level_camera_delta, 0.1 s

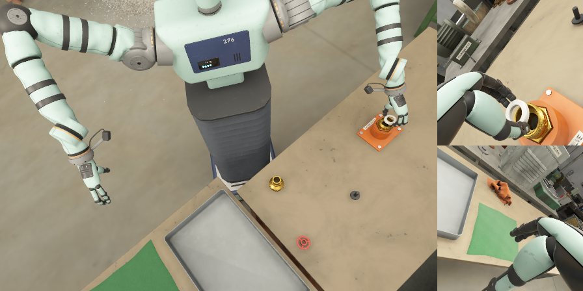R -466 771 250, 0 100 0, 15 0 -99, 81, tips 13 -10 103, 18 89 104, 3 90 105. L 481 996 526, 0 100 0, -49 0 87, 35, tips 13 -16 105, 17 -64 105, 3 -64 105. Base. Camera 1112, -14 90 42, 99 16 0

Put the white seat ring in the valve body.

R500500500 L499502501501500499485t500495499i500502499m501503499 B500500500
